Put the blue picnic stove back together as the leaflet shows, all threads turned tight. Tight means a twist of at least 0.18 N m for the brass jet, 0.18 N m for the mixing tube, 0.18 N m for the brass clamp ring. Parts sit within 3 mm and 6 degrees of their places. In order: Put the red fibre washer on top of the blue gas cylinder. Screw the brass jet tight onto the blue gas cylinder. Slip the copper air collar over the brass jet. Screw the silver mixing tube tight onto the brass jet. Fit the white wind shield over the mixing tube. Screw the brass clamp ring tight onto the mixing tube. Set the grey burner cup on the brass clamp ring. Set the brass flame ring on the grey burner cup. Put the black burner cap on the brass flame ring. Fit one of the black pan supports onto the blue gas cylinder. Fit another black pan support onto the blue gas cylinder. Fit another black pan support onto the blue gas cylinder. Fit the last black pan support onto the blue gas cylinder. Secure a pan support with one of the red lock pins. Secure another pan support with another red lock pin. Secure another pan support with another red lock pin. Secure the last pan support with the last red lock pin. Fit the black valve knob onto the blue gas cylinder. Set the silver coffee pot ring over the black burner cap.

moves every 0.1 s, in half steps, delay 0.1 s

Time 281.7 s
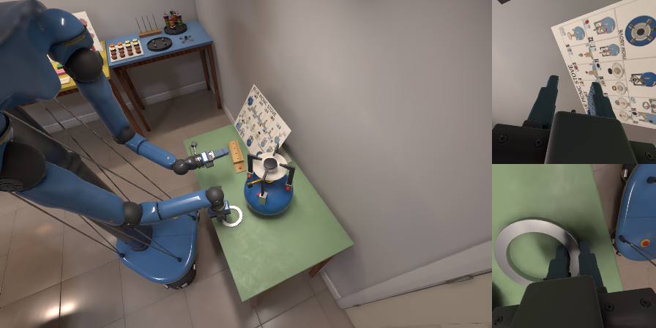C554 R455760360500600501403500477016e381687334 L465710426592500539481586546041e342689439

R502464499500498500500
R506444485498492499500
R513426470499486498500
R529422458499480496500
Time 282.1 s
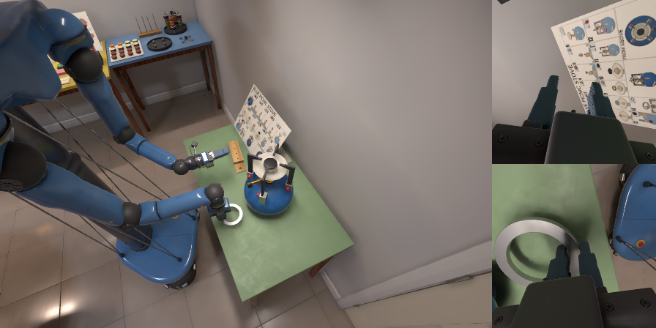C554 R456751358500600500404500473016e380687334 L465710426592500539481586546041e342689439

R544426448498474493500
R557430446496474491500
R567432449495476488500
R572436452495478488500
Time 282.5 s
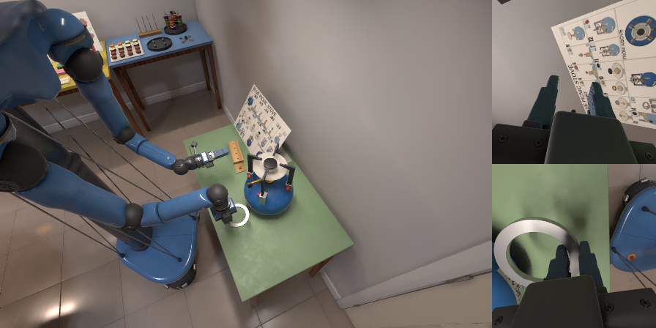C554 R467735347506600499411505455016e384686332 L465710426592500539481586546041e342689439

R575438455495480488500
R578438460495480488500
R579436465495482488500
R580434469495482488500
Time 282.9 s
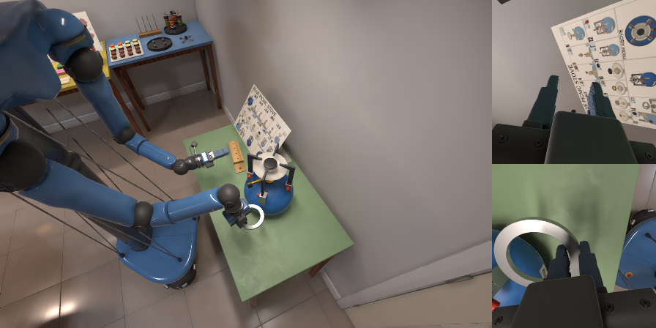C554 R484721338514599497420510441016e396681331 L465710426592500539481586546041e342689439

R583432474495482488500
R581432480495482488500
R579428486495482490500
R576426495496480493500
